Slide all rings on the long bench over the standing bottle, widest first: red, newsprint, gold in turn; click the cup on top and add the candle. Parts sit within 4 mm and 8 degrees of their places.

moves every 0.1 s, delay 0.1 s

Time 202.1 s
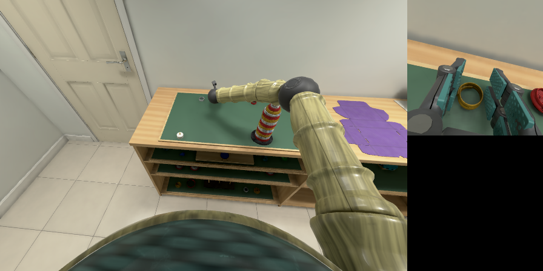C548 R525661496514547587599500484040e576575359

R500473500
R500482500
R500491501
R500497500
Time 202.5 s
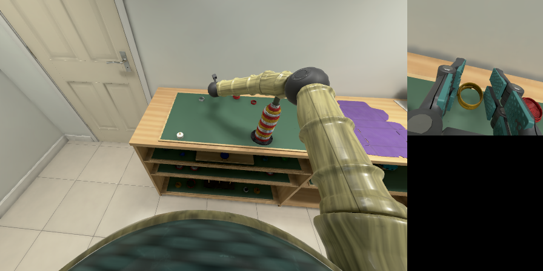C548 R524650495514547587599500483040e578567358

hold
hold
hold
R500491499e498490500
R501480498e503482497
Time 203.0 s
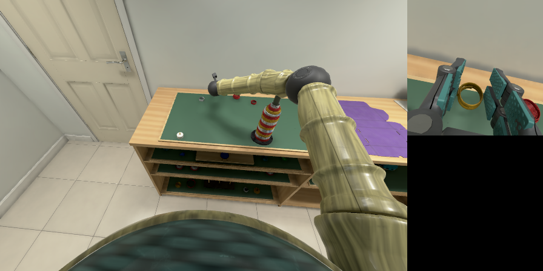C548 R525650495514547587599500483040e578565358

R505466492500499500500
R510458484500498500500
R515455475500497500500
R519458468499496500500
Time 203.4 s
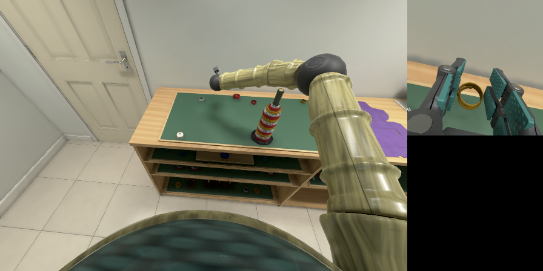C548 R527637492513546588599500485040e584556355

R522461464499496500500
R523463463500496500500
R523465462500495500500
R523465462500495500500
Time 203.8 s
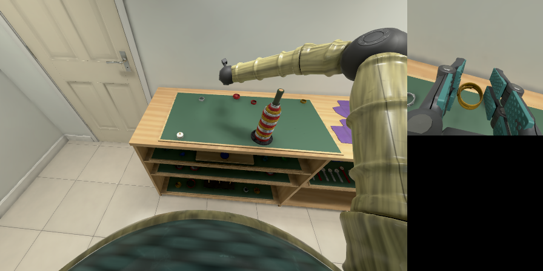C548 R535620477508547588600500491040e602539346

R523464462500496499500
R523464462499496499500
R524464462499496500500
R524465462500495500500e535473460
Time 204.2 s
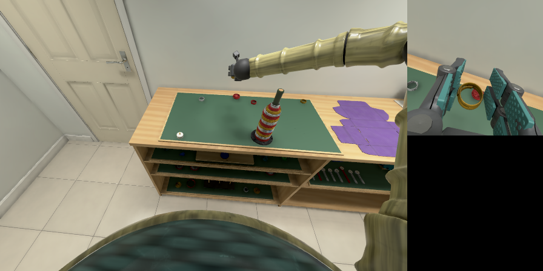C548 R545605461503547588600500497040e619527331

R523465461500495500500e534475458
R523465461499496500500
R524469459499495500500
R526474457500495500500
